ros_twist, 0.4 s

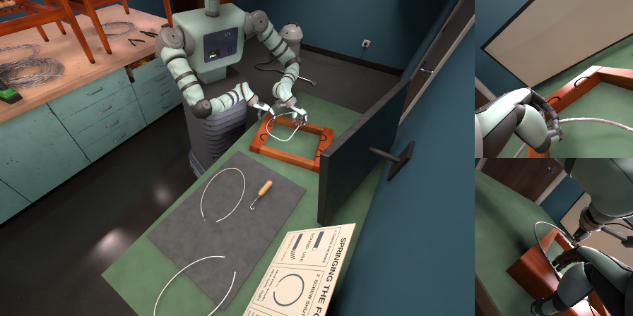R 337 129 42, 22 14 -97, 82 50 26, 64, tips 13 1 104, 18 78 105, 4 77 105. L 510 201 76, 34 -10 -94, -82 -52 -24, 0, tips 14 -33 91, 16 -43 93, 5 -38 52. Base. Camera 1043 -569 834, -53 38 -76, 57 82 1

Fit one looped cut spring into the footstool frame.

right_twist: {linear: {x: -0.008, y: 0.017, z: -0.003}, angular: {x: 0.00, y: 0.00, z: 0.00}}
right_gripper: {position: 0.064}
right_thumb: {thumb_x: 0.000, thumb_y: 0.000, thumb_z: 0.000}
right_index: {index_x: 0.000, index_y: 0.000, index_z: 0.000}
right_middle: {middle_x: 0.000, middle_y: 0.000, middle_z: 0.000}
left_twist: {linear: {x: 0.020, y: 0.014, z: -0.002}, angular: {x: 0.00, y: 0.00, z: 0.00}}
left_gripper: {position: 0.000}
left_thumb: {thumb_x: 0.000, thumb_y: 0.000, thumb_z: 0.000}
left_index: {index_x: 0.000, index_y: 0.000, index_z: 0.000}
left_middle: {middle_x: 0.000, middle_y: 0.000, middle_z: 0.000}
cmd_vel: {linear: {x: 0.000, y: 0.000}, angular: {z: 0.000}}
